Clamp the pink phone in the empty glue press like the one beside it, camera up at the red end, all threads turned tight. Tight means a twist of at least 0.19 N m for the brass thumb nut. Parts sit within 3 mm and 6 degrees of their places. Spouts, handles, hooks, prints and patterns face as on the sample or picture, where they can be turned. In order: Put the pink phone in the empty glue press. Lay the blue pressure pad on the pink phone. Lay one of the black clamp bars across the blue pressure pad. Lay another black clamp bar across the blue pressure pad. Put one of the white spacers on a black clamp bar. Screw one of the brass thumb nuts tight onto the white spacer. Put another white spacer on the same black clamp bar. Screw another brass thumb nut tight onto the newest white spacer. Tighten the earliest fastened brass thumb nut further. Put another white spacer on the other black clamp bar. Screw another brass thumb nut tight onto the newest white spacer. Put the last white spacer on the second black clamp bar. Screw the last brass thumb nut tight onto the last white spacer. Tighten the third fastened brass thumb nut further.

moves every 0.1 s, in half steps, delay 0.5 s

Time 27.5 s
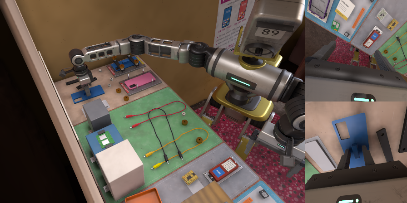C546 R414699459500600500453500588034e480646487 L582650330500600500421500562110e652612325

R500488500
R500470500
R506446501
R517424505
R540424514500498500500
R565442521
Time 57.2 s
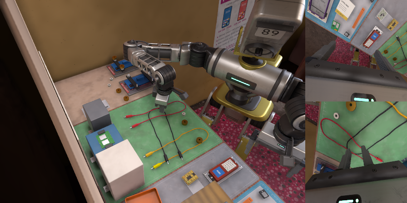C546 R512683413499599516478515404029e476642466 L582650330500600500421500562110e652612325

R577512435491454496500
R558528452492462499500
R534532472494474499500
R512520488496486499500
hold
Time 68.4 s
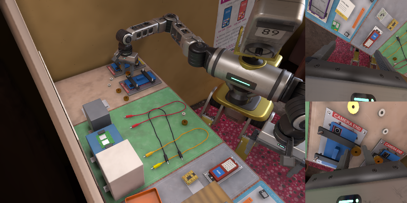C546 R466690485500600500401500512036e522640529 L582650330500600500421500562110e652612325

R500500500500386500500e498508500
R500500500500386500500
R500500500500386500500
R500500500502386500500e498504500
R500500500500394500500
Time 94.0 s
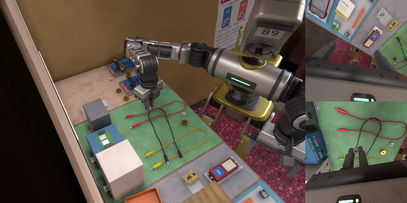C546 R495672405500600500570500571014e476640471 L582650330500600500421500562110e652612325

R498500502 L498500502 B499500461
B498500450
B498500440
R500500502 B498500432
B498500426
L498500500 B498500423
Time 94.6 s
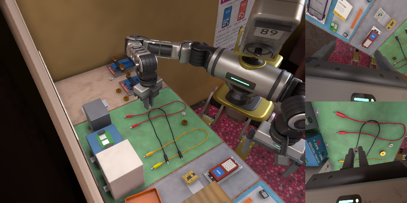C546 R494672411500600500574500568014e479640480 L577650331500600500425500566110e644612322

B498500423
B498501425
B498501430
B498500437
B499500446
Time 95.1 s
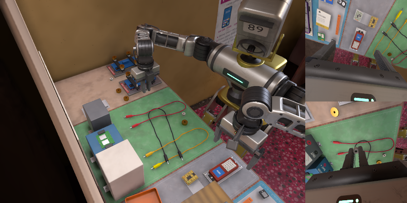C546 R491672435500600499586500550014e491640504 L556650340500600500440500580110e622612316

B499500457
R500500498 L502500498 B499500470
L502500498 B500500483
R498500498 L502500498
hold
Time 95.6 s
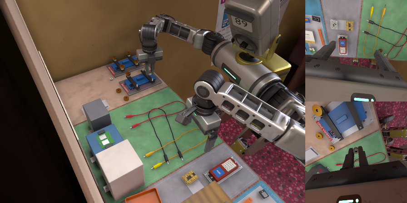C546 R497672467500600499597500524014e518640535 L531650357500600500465500594110e585612317

R500500498
hold
hold
hold
R480504488 L511500463
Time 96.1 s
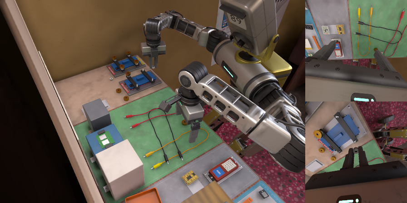C546 R499672476500600499599500516014e524640540 L525650363500600500473500596110e578612318

R460508476e476496475 L520500424
R440514464e468488463 L524502405
R428520460e464492454 L524500415
R428536460 L514500448
R438548464
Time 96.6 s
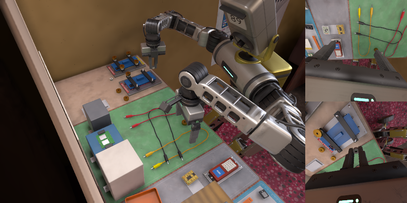C546 R498672474500600499599500516014e523640538 L526650361500600500473500596110e580613317

R461554478
R481550490
R494532497 L502500500
R500512500
hold
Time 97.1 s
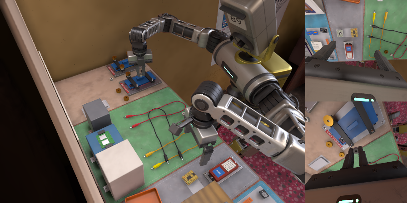C546 R481680465500600500599500516014e514640527 L531650344500600500473500596110e591619311

hold
R500504500
R500508502502500500500
R500510502
R500512500
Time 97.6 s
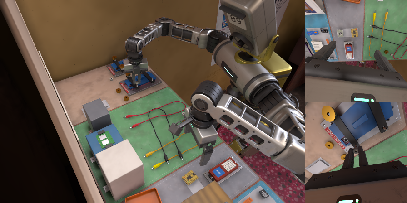C546 R479687463500600500599500516014e513643526 L531650344500600500473500596110e590619311

R500520498
R500526500
R500522500
R500512500
R500506500
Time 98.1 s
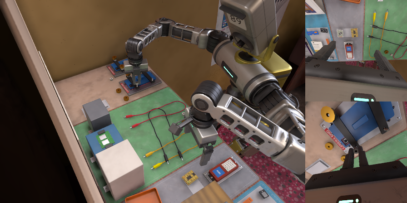C546 R479688464499600500599501516014e513643526 L531650344500600500473500596110e590619311

hold
hold
R500502500500500498516
hold
hold
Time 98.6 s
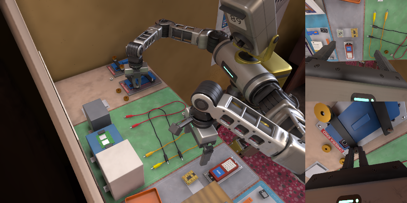C546 R479693463499600500599501516014e513645526 L531650344500600500473500596110e590619311

hold
R500490500
R500472500
R498462500500480500500
R495464495500446500500e495482493
R490472490500418500500e494486489
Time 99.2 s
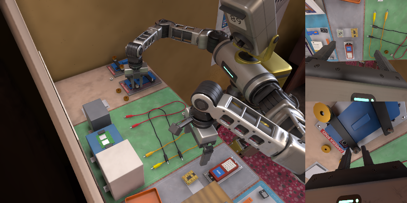C546 R479693463500600501599500516030e513646526 L531650344500600500473500596110e590619311

R487482483500406500500e489492482
R483490481500402500500e488496477
R481494480500400500500e488496477
R481498480500400500500e490496480
R481498480500400500500
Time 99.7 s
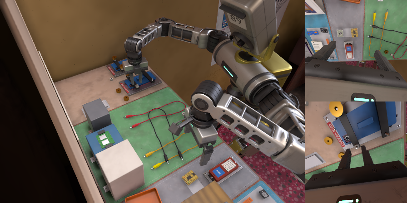C546 R478686463500600501591500541030e512643525 L531650344500600500473500596110e591619311

R481500480500400500500
R482500478500398500500
R482500478500398500500
R484502479500400500500
R483506481500400500500e492498476
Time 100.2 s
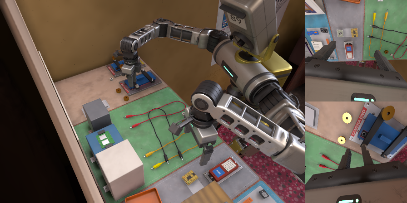C546 R473684458500600500525500597030e509641520 L531650344500600500473500596110e591619311

R481508480500400502500e494496480
R483510483500400502500e494500480
R487516485500400500500e494504480
R492520490500408500500e496508489
R495518495500422502500e499504496
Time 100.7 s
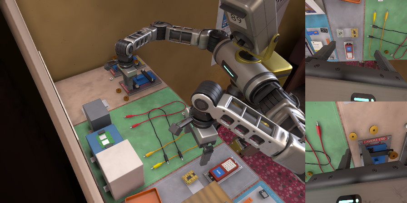C546 R469684452500600500438500578030e506642513 L531650344500600500473500596110e591619311

R498512498500448502500e500506502 L500500500
R500506500500476500500e500504500
hold
hold
hold
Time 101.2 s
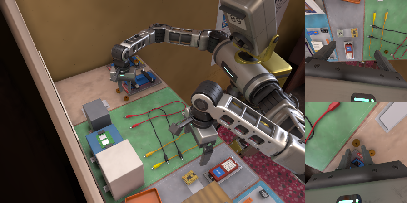C546 R465688448500600500400500496030e505642508 L531650344500600500473500596110e590619311

R500528498500500500509
R500556498
R500562500
R500546500
R500524500
hold
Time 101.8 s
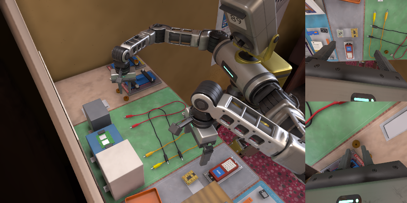C546 R465689448500600500401500486033e505644508 L531650344500600500473500596110e590619311

R500500500
R500500500
R500500500500502500461
hold
R500500500500500500500
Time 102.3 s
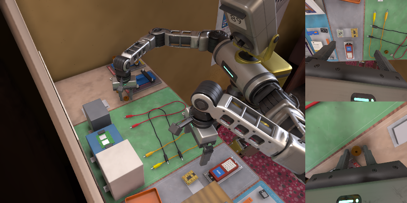C546 R465701448500600500401500485039e505649508 L531650344500600500473500596110e590619311

hold
R500496500500498500500
R500480500500494500500
R500460500500484500500
R502446502500452500500
R505438505500418500500
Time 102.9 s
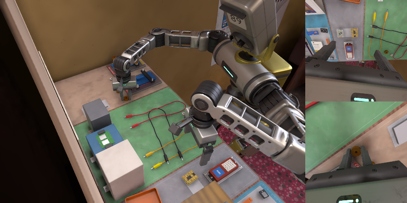C546 R465701448500600500401500486026e505649508 L531650344500600500473500596110e590619311

R513440515500402500500e505468517 Le500502500
R521446526500398500500e511472530
R531464539500398500500e516486544
R538482544500398500500e521496551
R544498547502398500500e524502553
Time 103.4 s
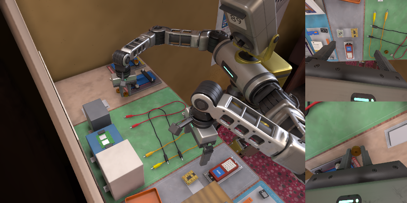C546 R466690449500600500411500454026e505644508 L531650344500600500473500596110e590619311

R542508547502400500500e526508554
R530518534500414500500e523512541
R516526521500434498500e514512525
R508520510500462498500e506508509
R502506500500486500500
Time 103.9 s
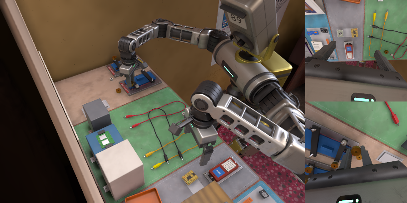C546 R474683458500600500485500401026e510641520 L531651344500600500473500596110e590619311

hold
hold
R498502502
R498506502
R500510500
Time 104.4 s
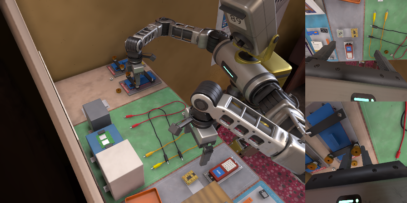C546 R479687464500600500534500406026e513643526 L531650344500600500473500596110e590619311

R500512500
R500512500
R500510500
hold
hold
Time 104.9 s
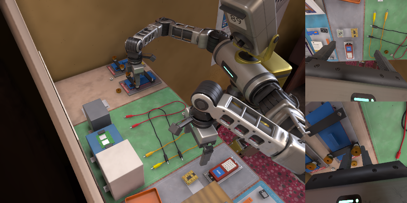C546 R479688463500600500534500406026e513643526 L531650344500600500473500596110e590619311

R500502500500544500500
R500502500500590500500
R500502500500610500500
R500502500500612500500e498496498
R500502500500612500500
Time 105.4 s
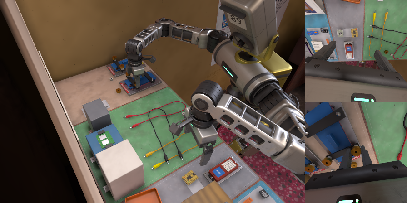C546 R479689464500600500534500406026e513644526 L531650344500600500473500596110e590619311

R500502500500612500500
R500502500500612500500
R500502500500612500500e498498498
R500502500500612500500
R500502500500612500500
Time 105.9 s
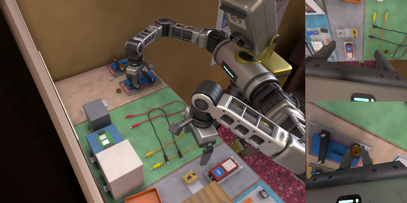C546 R479689463500600500454500411026e513644526 L531650344500600500473500596110e590619311

R500502500500610500500e498498498
R500502500500610500500
R500502500500612500500
R500502500500612500500
R500502500500612500500e500496502
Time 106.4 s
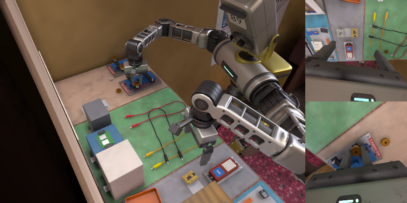C546 R479690463500600500400500493026e513644526 L531650344500600500473500596110e590619311

R500502500500612500500
R500502500500612500500
R500502500500612500500
R500502500500612500500
R500502500500610500500e501494504
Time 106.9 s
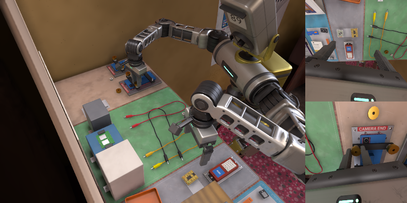C546 R479690463500600500441500581026e513644526 L531650344500600500473500596110e590619311

R500502500500610500500
R500502500500612500500
R500502500500612500500
R500502500500612500500
R500502500500612500500
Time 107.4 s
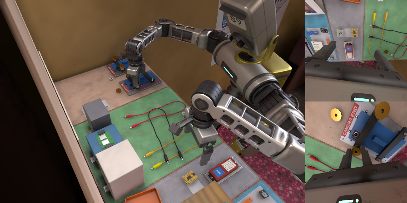C546 R478690464500600500539500592026e513644526 L531650344500600500473500596110e590619311

R500502500500604500500e501494504
R500502500500566500500
R500502500500526500500
hold
hold
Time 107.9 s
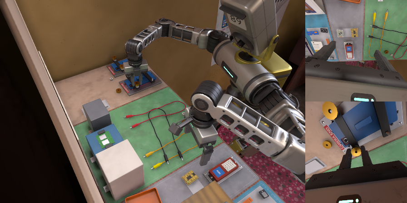C546 R479690464500600500599499516026e513644526 L531650344500600500473500596110e590619311

R500502500500452500510
R500502500500406500500
R500500500500386500500
R500498500500386500500
R500498500500386500500
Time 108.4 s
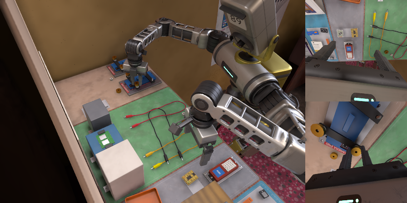C546 R479690464500600500597500476026e513643526 L531650344500600500473500596110e590619311

R500500500500384500500e498494498
R500500500500384500500
R500500500500386500500
R500500500500386500500
R500500500500386500500
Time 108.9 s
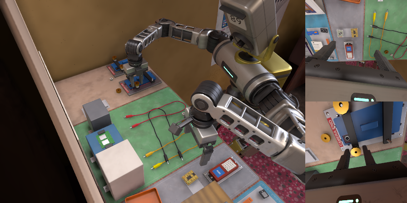C546 R479690464500600500576500565036e513645526 L531650344500600500473500596110e590619311

R500500500500386500500e498496498
R500500500500386500500
R498500500500386500500
R500500500500386500500
R500500500500384500500
